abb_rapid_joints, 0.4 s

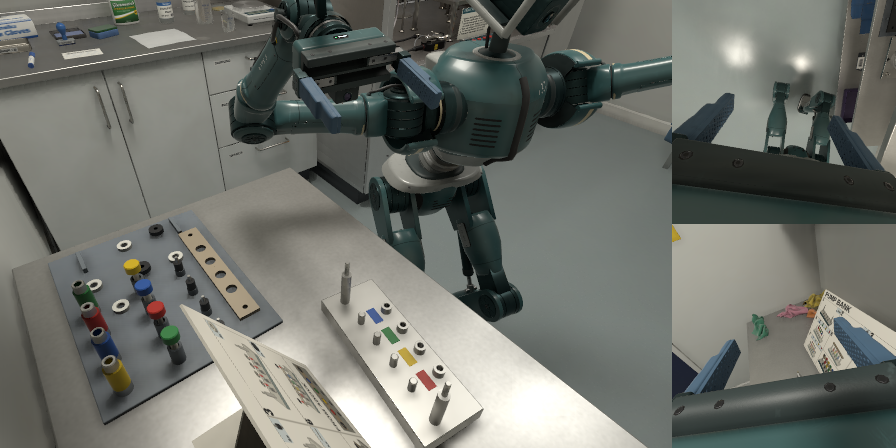R joints 96 101 -46 112 96 -59 15, 404 -459 426, 98 10 -19, 10 -99 -5, 110. L joints 120 41 -78 100 -60 115 -112, 377 177 289, 0 0 -100, 0 -100 0, 110. Torso joints 261. Base. Camera 775 -654 606, -72 28 -63, 35 94 3
T_ROB_R: MoveAbsJ [96.1,100.6,-45.7,112.2,95.9,-58.7,15.0], vmax, fine, tool0;
T_ROB_R: g_MoveTo 110.0;
T_ROB_L: MoveAbsJ [119.7,41.4,-78.2,100.3,-59.9,115.0,-111.8], vmax, fine, tool0;
T_ROB_L: g_MoveTo 110.0;
Set_torso [260.8];
Set_base [0.0,0.0,0.0];

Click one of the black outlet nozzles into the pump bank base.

T_ROB_R: MoveAbsJ [79.8,109.1,-43.8,95.8,100.0,-76.4,16.9], vmax, fine, tool0;
T_ROB_L: MoveAbsJ [119.7,41.3,-78.2,100.2,-59.9,115.1,-111.8], vmax, fine, tool0;
